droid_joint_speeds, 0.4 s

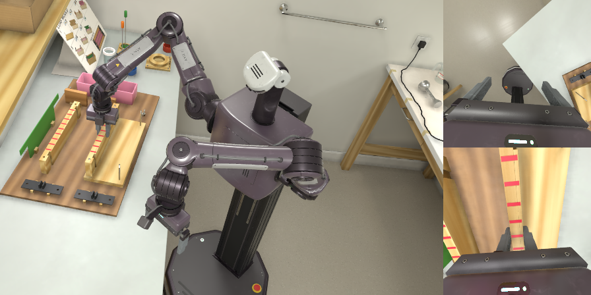R joints 27 127 -54 115 -56 21 61, 257 -549 103, 0 1 -100, -58 82 1, 24. L joints 143 6 -127 79 -74 57 154, 510 52 327, 0 0 -100, 0 -100 0, 110. Torso joints 730. Base. Camera 990 458 1280, -61 -38 -69, -65 74 17

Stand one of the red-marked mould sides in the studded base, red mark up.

[-0.01, -0.03, -0.03, -0.01, 0.03, -0.04, 0.00, 1.00, 0.00, 0.00, 0.00, 0.00, 0.00, 0.00, 0.00, 0.00, 0.000, 0.000, 0.000, 0.000]
